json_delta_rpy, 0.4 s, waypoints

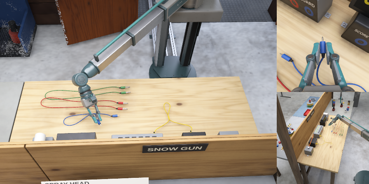R 854 -586 89, 64 35 -68, 55 -83 10, 13. Base. Camera 1583 -430 1328, -59 4 -81, 5 100 2

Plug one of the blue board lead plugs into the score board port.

{"arm": {"position": {"x": 11.3, "y": -44.6, "z": -11.0}, "rotation": {"roll": -2.6, "pitch": -2.1, "yaw": -30.7}, "grip": 0.00}}
